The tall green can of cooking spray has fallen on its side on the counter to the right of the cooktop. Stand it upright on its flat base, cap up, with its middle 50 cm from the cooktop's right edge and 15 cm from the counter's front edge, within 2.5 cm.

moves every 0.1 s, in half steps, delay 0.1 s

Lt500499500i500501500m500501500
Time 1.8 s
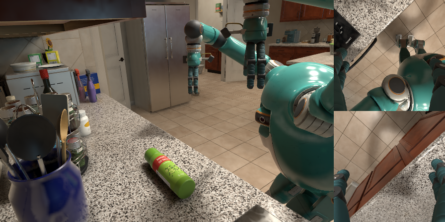C521 R525559483501600500480500402126t500425646i512574647m488574647e563515545 L553533398499600500519500598126t500575645i512426647m488426647e595502342

L488508501500504500500t500491500i500509500m500509500
L469522499498512500500t500488500i500512500m500512500
L444538498496520499500t500489500i500511500m500511500
L426552500496524499500t500492500i500511500m500511500
L418560500494528499500t500493500i500504500m500504500
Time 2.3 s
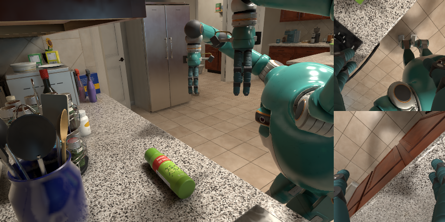C521 R525559483500600500480500402126t500425646i512574647m488574647e563515545 L544539398500600498529502596107t500563646i512439647m488439647e591502343

L414564499494530499500t500494500i500504500m500504500e443502519
L412568499494532499500t500501500i500501500m500501500e439508520
L414570499494532499500t500495501i500509500m500509500e436516518
L416572500494532501500t500500499i500503500m500503500e434520519
L416572500494532501500t500494500i500504500m500504500e437524520
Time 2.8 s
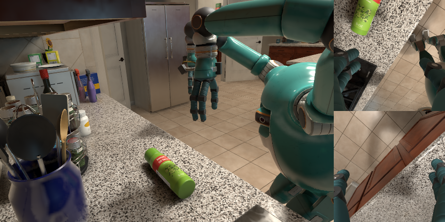C521 R525559483501600500480500402126t500425646i512574647m488574647e563515545 L521557397500600491555507583093t500557646i512447647m488447647e575503349

L420576499494532501500t500480499i500514500m500514500e437528520
L424578500494532499500t500500499i500498500m500498500e439532522
L430572499494532499500e445532520
L440570499494530501500e453532519
L453558500496524501500t500505500e462530513
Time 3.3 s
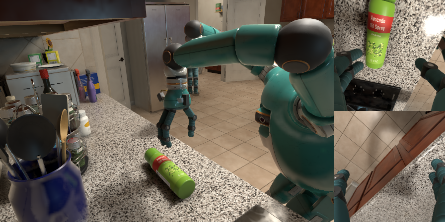C521 R525559483500600500480500402126t500425646i512574647m488574647e563515545 L500577397498599485577511563088t500553645i512448647m488448647e558511355

L463550500498520500500e470526511
L478532501498514500500e483514508
L492514500
hold
hold
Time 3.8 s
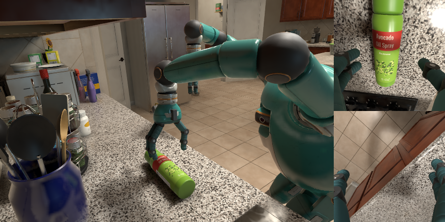C521 R525559483500600500480500402126t500425646i512574647m488574647e563515545 L494586397496599483585512551093t500556645i512446647m488446647e552516358

L498502500t500498500
L492518500t500492500i500504500m500504500
L485534499e488516501
L485542497t500496500e483526498
L489542496i500504500m500504500e487522497
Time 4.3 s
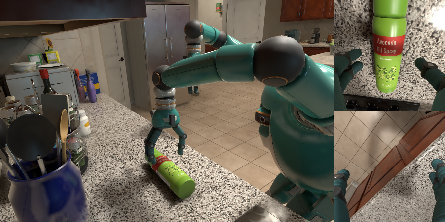C521 R525559483500600500480500402126t500425646i512574647m488574647e563515545 L491591396496598483585512552083t500549645i512449647m488449647e550518359

L493540495i500504500m500504500
L498534498t500499500i500504500m500504500
L500528498t500498500i500504500m500504500
L497522497t500497500i500504500m500504500
L498512498t500497500i500504500m500504500
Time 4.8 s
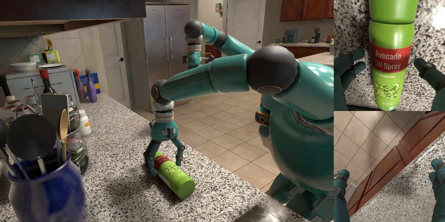C521 R525559483500600500480500402126t500425646i512574647m488574647e563515545 L490600395496598483585512552077t500548646i512454647m488454647e547522359

Lt500497500i500504500m500504500
Lt500497500i500505500m500505500
Lt500497500i500505500m500505500
Lt500496500i500505500m500505500
Lt500495500i500505500m500505500
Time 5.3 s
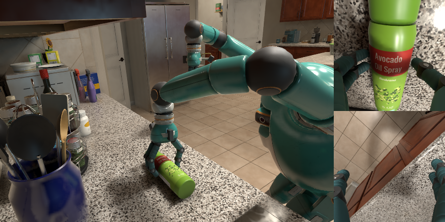C521 R525559483500600500480500402126t500425646i512574647m488574647e563515545 L490601395496598483585512552067t500544645i512460647m488460647e547522359

Lt500495500i500505500m500505500
Lt500495500i500505500m500505500
Lt500495500i500505500m500505500
Lt500500499i500501500m500501500
Lt500490498i500508498m500507498
Lt500479496i500515497m500515497
L500498500t500471492i500522494m500521494
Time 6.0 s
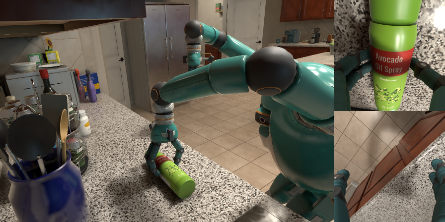C521 R525559483501600500480500402126t500425646i512574647m488574647e563515545 L490601395496599483585512552055t500538645i512466647m488466647e547522359

L500482502502500502500i500521495
L497462505505500503500t500471492i500523494m500523494
L494450510512500508500t500472492
L493450516521500514500
L489450525528500516500
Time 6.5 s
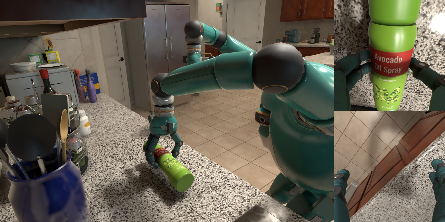C521 R525559483501600500480500402126t500425646i512574647m488574647e563515545 L489594397492599490584512552053t500537645i512466646m488466646e549521357

L485452532533500517500
L482456541533500519500
L479460546531500520500
L476466550531500520500
L473472555531500518500
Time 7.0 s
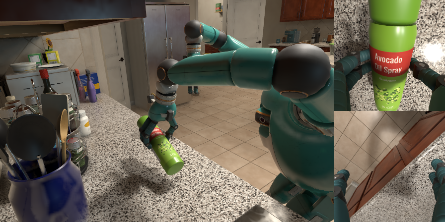C521 R525559483501600500480500402126t500425646i512574647m488574647e563515545 L484582408475595518582511556053t500537645i512466646m488466646e555521349

L472476559533500517500
L471478562533500519500e495512495
L471482562531500520500e491514498
L469484564531500520500
L471490564533500517500
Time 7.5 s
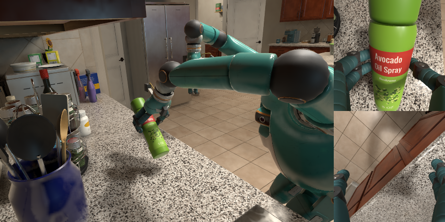C521 R525559483500600500480500402126t500425646i512574647m488574647e563515545 L475576425459580544581509558053t500537645i512466646m488466646e554523348

L471492562533500519500
L472496557531500520500
L473498555531500520500
L474500551531500520500
L477502546533500517500
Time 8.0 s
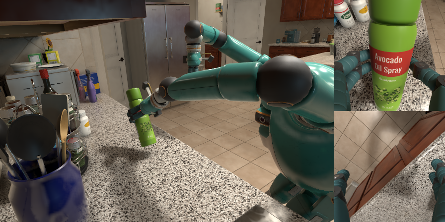C521 R525559483500600500480500402126t500425646i512574647m488574647e563515545 L467574441447555564579506561053t500537645i512466646m488466646e550526351

L480506541533500517500
L483506534531500520500
L488504527531500518500
L492504518528500516500
L493506508524500515500
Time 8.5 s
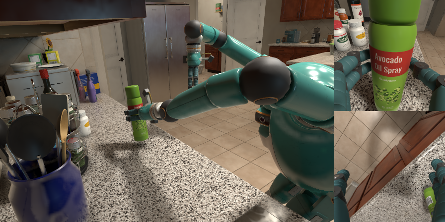C521 R525559483500600500480500402126t500425646i512574647m488574647e563515545 L463575452441525576579501561053t500537645i512466646m488466646e545527358

L497504503519498512500
hold
L500500502502500502500
hold
hold
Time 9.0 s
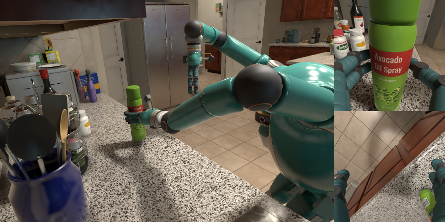C521 R525559483500600500480500402126t500425646i512574647m488574647e563515545 L462576453439513578579500561053t500537645i512466646m488466646e542530360

L500510500e497514495
L500522500e494516499
L500528498e491514506
L500522500e493514504
L502520500e494516499
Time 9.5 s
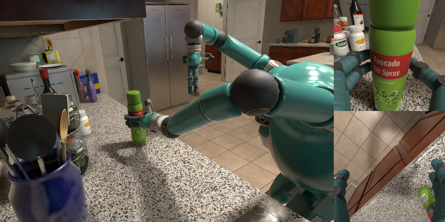C521 R525559483500600500480500402126t500425646i512574647m488574647e563515545 L462580453439512578579500561053t500537645i512467646m488467646e541533360

L502518500500500500500e495516497
L500508500
L500506500
hold
hold
L500504500
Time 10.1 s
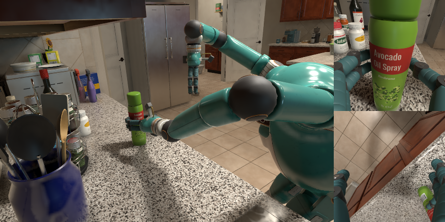C521 R525559483501600500480500402126t500425646i512574647m488574647e563515545 L462583453439512578579500561053t500537645i512467646m488466646e540536359

L500510500
hold
hold
hold
L500504500e497508497
L500508500e499512494
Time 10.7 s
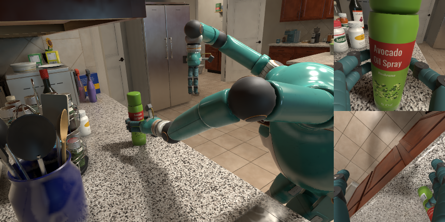C521 R525559483500600500480500402126t500425646i512574647m488574647e563515545 L462584452439512578579500561053t500537645i512467646m488466646e540536360

hold
L500508498
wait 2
L500506498t500485497i500511498m500512498
L500504498t500501500i500501500m500501500
Lt500502500i500499500m500499500
Lt500502500i500497500m500497500
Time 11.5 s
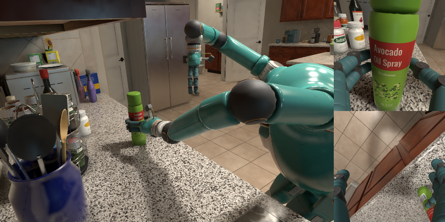C521 R525559483500600500480500402126t500425646i512574647m488574647e562515545 L462584453439512578579500561054t500538645i512466646m488466646e539538359

Lt500502500i500496500m500496500
Lt500507500i500490500m500491500
Lt500515500i500483500m500484500
L502500498t500521500i500477500m500477500
L513498485t500518500i500480500m500480500
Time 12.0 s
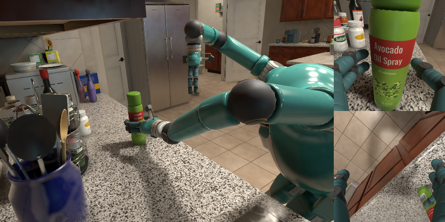C521 R525559483500600500480500402126t500425646i512574647m488574647e562515545 L462585452439512578579500561072t500546645i512457647m488457647e539538359

L526494468
L538488451
L546484441
L553476433e555486433
L553470433e564484430
